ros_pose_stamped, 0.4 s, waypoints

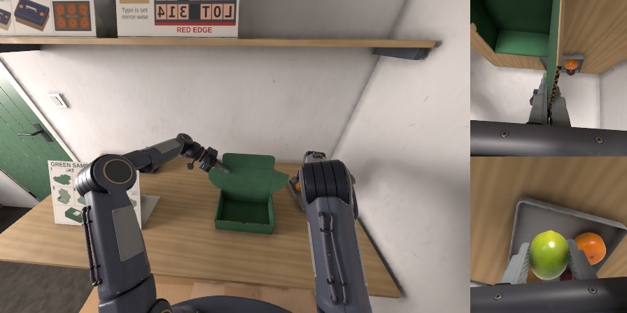R 601 -293 946, 12 -17 -98, 85 53 1, 45. L 581 104 1071, 0 -82 -57, 100 0 0, 3. Base. Camera 54 16 1557, 79 8 -61, 10 -100 0
right_pose: {position: {x: 0.6007, y: -0.2932, z: 0.9459}, orientation: {x: 0.480, y: 0.871, z: -0.045, w: 0.094}}
right_gripper: {position: 0.0449}
left_pose: {position: {x: 0.5814, y: 0.1039, z: 1.0713}, orientation: {x: 0.627, y: 0.628, z: -0.326, w: 0.326}}
left_gripper: {position: 0.0028}
base: {forward: 0.0000, left: 0.0000, turn_left: 0.000}

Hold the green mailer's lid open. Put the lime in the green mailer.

right_pose: {position: {x: 0.5649, y: -0.2880, z: 0.9813}, orientation: {x: 0.381, y: 0.919, z: -0.037, w: 0.098}}
right_gripper: {position: 0.0419}
left_pose: {position: {x: 0.5814, y: 0.1039, z: 1.0709}, orientation: {x: 0.628, y: 0.627, z: -0.325, w: 0.327}}
left_gripper: {position: 0.0043}
base: {forward: -0.0002, left: 0.0001, turn_left: 0.000}
